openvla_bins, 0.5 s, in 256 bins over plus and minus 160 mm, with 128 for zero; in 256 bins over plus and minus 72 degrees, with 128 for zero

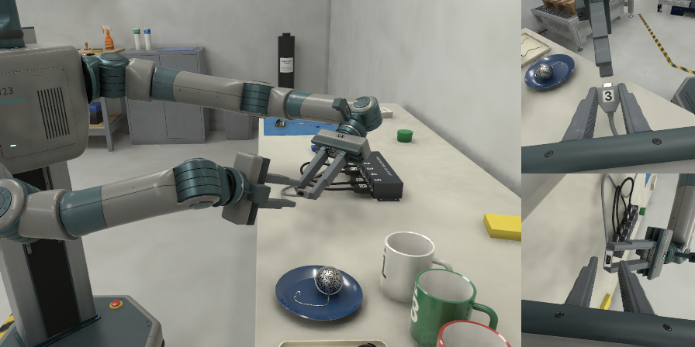R 64 41 907, 65 9 75, 24 -97 -9, 34. L 103 36 949, -59 70 -39, -72 -25 65, 33. Camera 484, -2 -93 -37

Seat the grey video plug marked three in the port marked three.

153 131 157 128 128 128 67 128 128 128 128 128 128 46
